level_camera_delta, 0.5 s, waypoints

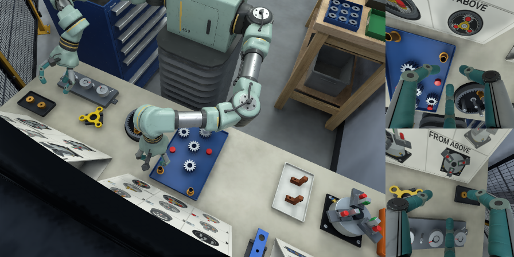R -457 735 631, -41 81 -42, -74 -3 67, 77, tips 0 -46 146, 40 23 146, -40 23 147. L -76 804 372, 0 100 0, -95 0 -33, 44, tips 0 30 147, 26 -15 147, -26 -15 146. Base. Camera 896, 6 85 52, 100 -7 0

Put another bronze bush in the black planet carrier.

R500500500500500500501t500500500i500500500m500501500 L512530480500486500501t500499500i500500500m500500500 B500500500
